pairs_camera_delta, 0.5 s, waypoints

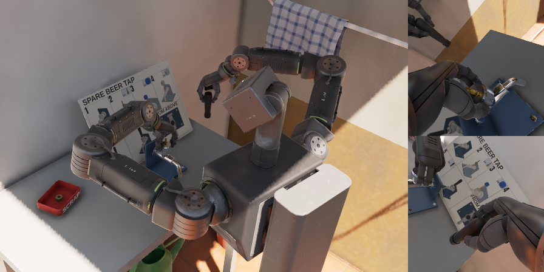R 16 -131 1689, -7 80 60, -97 -19 14, 20, tips 13 22 104, 21 56 105, 4 55 105, -9 36 47, -19 35 43. L -131 35 1619, -8 80 60, -73 36 -57, 37, tips 13 -14 104, 20 -63 105, 6 -63 105, -8 -35 47, -18 -35 43. Base. Camera 1130, 6 -80 -60

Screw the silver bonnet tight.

R: position x=+0 y=+0 z=+0 rotation rx=+0.1 ry=+0.0 rz=+0.0 grip=-14 thumb thumb_x=+0 thumb_y=+12 thumb_z=-3 index index_x=-1 index_y=-6 index_z=-1 middle middle_x=+0 middle_y=-5 middle_z=-2 ring ring_x=+0 ring_y=+0 ring_z=+0 little little_x=+0 little_y=+0 little_z=+0 | L: position x=+1 y=+0 z=-1 rotation rx=+3.9 ry=-43.3 rz=-32.4 grip=+5 thumb thumb_x=+0 thumb_y=+2 thumb_z=+0 index index_x=+0 index_y=-3 index_z=+0 middle middle_x=+0 middle_y=-2 middle_z=+0 ring ring_x=+0 ring_y=+1 ring_z=+5 little little_x=+0 little_y=+2 little_z=+4 | base forward=+0 left=+0 turn_left=+0.0
